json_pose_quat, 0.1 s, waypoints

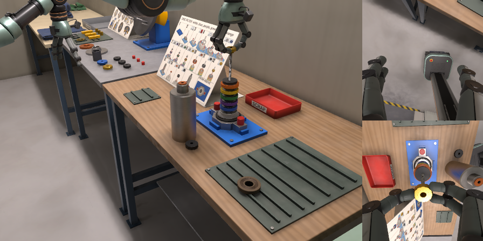R 660 -341 259, 0 0 -100, -95 33 0, 22, tips 0 -21 129, 12 18 130, -12 19 130. L 458 260 179, 0 0 -100, 0 -100 0, 126, tips 0 75 145, 12 -74 147, -12 -74 147. Base. Camera -168 -852 550, 66 58 -48, 64 -76 -3
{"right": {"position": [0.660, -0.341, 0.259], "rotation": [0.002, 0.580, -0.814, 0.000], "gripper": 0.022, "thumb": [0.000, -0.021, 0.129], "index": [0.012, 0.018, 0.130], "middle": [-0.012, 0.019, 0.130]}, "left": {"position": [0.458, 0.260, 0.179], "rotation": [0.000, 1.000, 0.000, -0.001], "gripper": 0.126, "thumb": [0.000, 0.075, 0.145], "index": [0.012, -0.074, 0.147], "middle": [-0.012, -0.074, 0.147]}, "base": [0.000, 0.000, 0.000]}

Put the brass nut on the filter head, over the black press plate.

{"right": {"position": [0.660, -0.342, 0.253], "rotation": [0.000, 0.580, -0.815, 0.001], "gripper": 0.008, "thumb": [0.000, -0.009, 0.123], "index": [0.012, 0.009, 0.126], "middle": [-0.012, 0.009, 0.125]}, "left": {"position": [0.458, 0.259, 0.180]}}
